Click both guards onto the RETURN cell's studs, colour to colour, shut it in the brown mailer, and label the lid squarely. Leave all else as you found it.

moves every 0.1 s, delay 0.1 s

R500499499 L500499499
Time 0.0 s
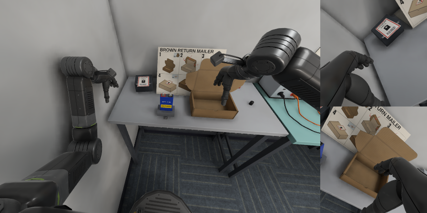C547 R562579337500600500510500599096t515488623i521606624m504606625r487607622l472604602e623560275 L442602362500600500489500401096t515512623i521394624m504394625r487393622l472396602e434613290

Rm500498500
Ri498500500m500481499r500489501l500498501
Ri496500500m500456485r500458494l502476507
Ri495500500m502446462r502437467l506446496
Rm502461457r503452448l507440467
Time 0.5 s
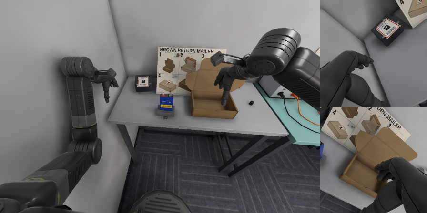C547 R562579337500600500511500599079t515488623i517606624m504559607r488560612l475574609e623560275 L442602362500600500489500401096t515512623i521394624m504394625r487393622l472396602e435613290

Ri498500500m502484471l505464455
Rl501491467
Rm500499494l500501485
Ri500499500m500500495r500500495
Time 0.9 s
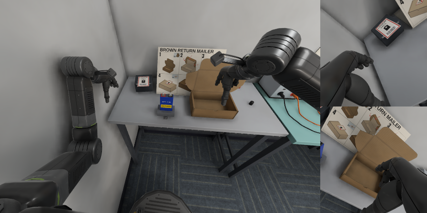C547 R562579337500600500511500599072t515488623i515605624m506543578r490540570l479538562e623560275 L442602362500600500489500401096t515512623i521394624m504394625r487393622l472396602e435613290

R511506497500499500500t500506502i500494502l500501497
R529516494500498500500t500511501i500489501
R544524491500497500500t500511501i500485501
R548527490500497500500t500511500i500489500
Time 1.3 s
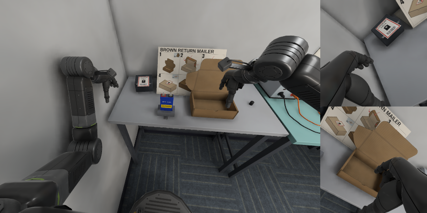C547 R573585335500600500508500600055t515498625i515593626m506543574r490540566l478539559e630563265 L442602362500600500489500401096t515512623i521394624m504394625r487393622l472396602e435613290

R547527490501497500500t500511500i500490500
R546527490501496500500t500511500i500489500
R546526491500496500500t500511500i500489500
R546525491500497500500t500510500i500489500
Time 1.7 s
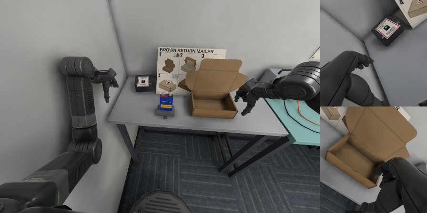C547 R592597332500600500503500600035t515511625i515579626m506543574r490540566l478539559e638565246 L442602362500600500489500401096t515512623i521394624m504394625r487393622l472396602e434613291

R546526491500497500500t500510500i500495500
R545526491500497500500t500498500
R546526491500497500500t501514497i502482496m500500499r500501498l501500499
R546526491500497500500t500502500i500498500m500500501r500501500l501500500
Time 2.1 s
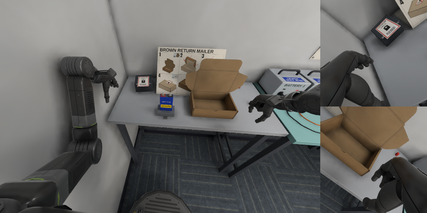C547 R611608329500600500498500600022t515519624i516569625m506543574r490540566l479539559e641562231 L442602362500600500489500401096t515512623i521394624m504394625r487393622l472396602e434613291

R545526491500497500500i499500500m500500501r500500501
R546527492501497500500t499498501i498507501l500500501
R546526492501496499500i499503500
R546526491500496499500
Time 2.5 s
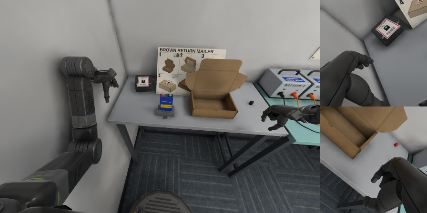C547 R631620326500600500493500600020t515522625i515570625m506543575r490540566l479539560e642560225 L442602362500600500489500401096t515512623i521394624m504394625r487393622l472396602e434613291

R533519493
R515508497
R502500499
hold
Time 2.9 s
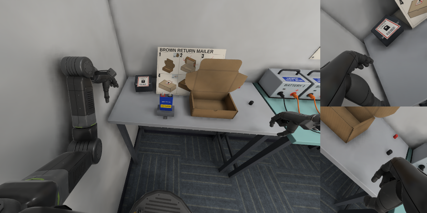C547 R640625324500600500491500600020t515522625i515571625m506543575r490540566l479539560e642561224 L442602362500600500489500401096t515512623i521394624m504394625r487393622l472396602e434613291

hold
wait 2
R498498499
hold
hold
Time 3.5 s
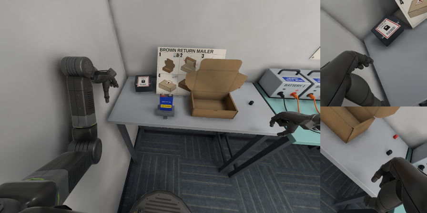C547 R640625324500600500491500600020t515522625i515571625m506543575r490540566l479539560e642560224 L442602362500600500490500401096t515512623i521394624m504394625r487393622l472396602e434613291

hold
B501499501
B505493507
B512482517
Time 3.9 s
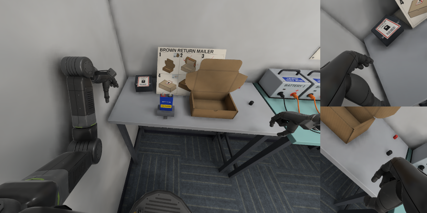C547 R640624324500600500491500600020t515522625i515571625m506543575r490540566l479539560e643560225 L442602362500600500489500401096t515512623i521394624m504394625r487393622l472396602e435613291

B520469528
B527459538
B533452545
B535449548
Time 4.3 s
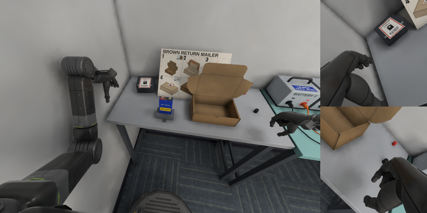C547 R640625324500600500491500600020t515522625i515571625m506543575r490540566l479539560e642561225 L442602363500600500489500401096t515512623i521394624m504394625r487393622l472396602e435613292

B535449547
B532453544
B527460538
B521470529
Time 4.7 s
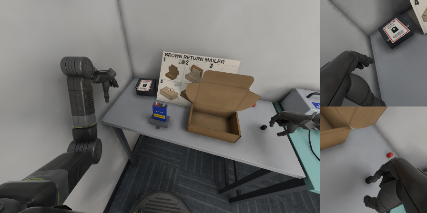C548 R639625324500600500491500600020t515522625i515571625m506543575r490540566l479539560e640560223 L441602362500600500490500401096t515512623i521394624m504394625r487393622l472396602e432613290

B513481518
hold
hold
hold
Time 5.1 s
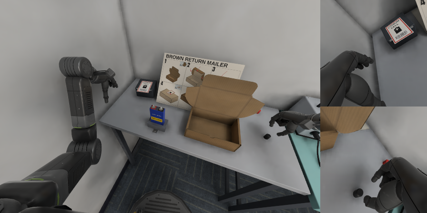C548 R639625323500600500491500600020t515522625i515571625m506543575r490540566l479539560e641560223 L441602362500600500489500401096t515512623i521394624m504394625r487393622l472396602e433614290

hold
hold
hold
hold
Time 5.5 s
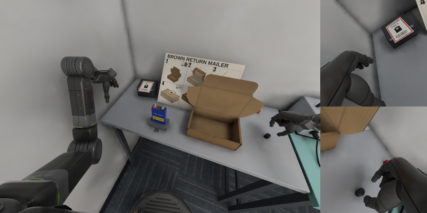C547 R640625324500600500491500600020t515522625i515571625m506543575r490540566l479539560e642560224 L442602362500600500489500401096t515512623i521394624m504394625r487393622l472396602e434613291

hold
hold
R498509499
R498521499
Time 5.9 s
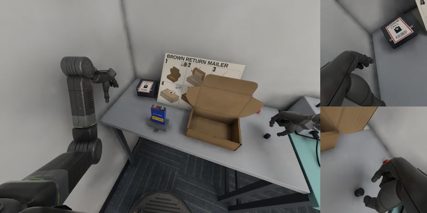C547 R640626324500600500491500600020t515522625i515571625m506543575r490540566l479539560e642561224 L442602362500600500489500401096t515512623i521394624m504394625r487393622l472396602e434613291

R498529498
R498526499t500504500i500498500
R498519499t500506500i500496500
R498511499t500506500i500496500 L499499499
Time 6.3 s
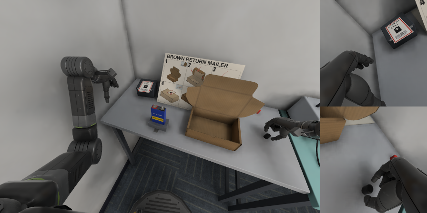C547 R639637323500600500491500600016t515526625i515569625m506543575r490540566l479539560e641564226 L442602362500600500489500401096t515512623i521394624m504394625r487393622l472396602e434613291

R499504499t500505500i500496500
Rt500505500i500496500
R499499500t500505500i500496500
Rt500505500i500495500
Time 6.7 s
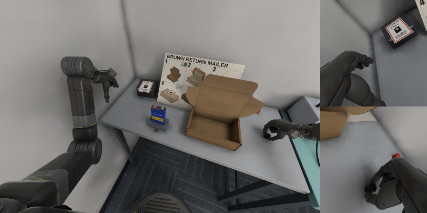C547 R639638323500600500491500600007t515532625i515565625m506543575r490540566l479539560e641564226 L442602362500600500490500401096t515512623i521394624m504394625r487393622l472396602e434613291

Rt500501500i500499500
Rt500504498i500496498m500500499r500500499l500500499
Rt500509497i501491497m500500497r500500497l500500497
R498495499t501512496i502489497
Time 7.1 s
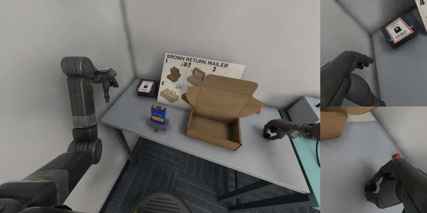C547 R639638324500600500491500600006t515533624i515564625m506543573r490540565l479539559e641564226 L442602362500600500489500401096t515512623i521394624m504394625r487393622l472396602e434613291

R492479499m500500497r500500497l501500497
R485461498500499500500m500500497r500500497
R472455495500498500500t501510497m500500497r500500497l501501498
R461459493500497500500m500500497r500500497l500500498
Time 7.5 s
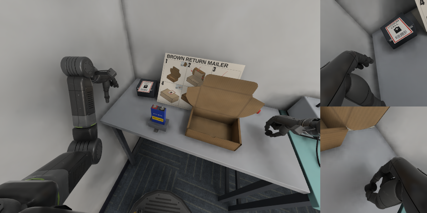C547 R633626323500600500490500600005t515534624i516564625m506544569r490540561l479540555e642560223 L442602362500600500489500401096t515512623i521394624m504394625r487393622l472396602e434613291

R456463493500497500500
R455464494500497500500m500500497r500500497l500500498
R454467496500496500500
R453471498500496500500m500500497r500501498l500501498
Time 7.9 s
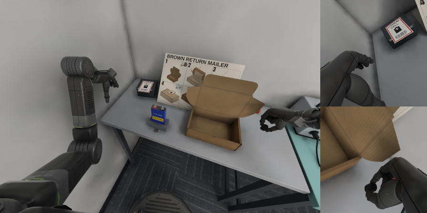C547 R615612320501600500485500599005t515534624i516563625m506544566r491540558l479540553e642558222 L442602362500600500490500401096t515512623i521394624m504394625r487393622l472396602e434613291

R450476501500497500500
R448480505500497500500
R446485509499497501500m500501498r499501499l500501499
R446489511499497500500e494517542
